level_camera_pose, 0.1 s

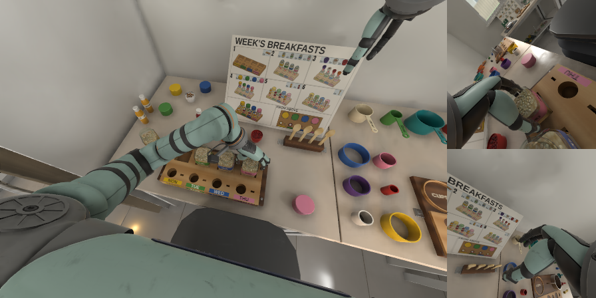R 258 179 294, 0 100 0, 75 0 66, 63, tips 12 1 105, 18 77 106, 3 77 105. L 71 455 193, 0 100 -1, -97 1 23, 66, tips 13 -1 104, 17 -79 105, 3 -79 105. Base. Head 13 52. Camera 1324, -3 87 49, 100 4 0
R565545324500600500575500566063t500500500i500500500m500500500 L518614298500600499403501523066t500500500i500500500m500500500 B500500500 E500500

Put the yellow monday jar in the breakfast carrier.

Rt500499500 L518608298500600499403501523063t501499500i500503500m500502500
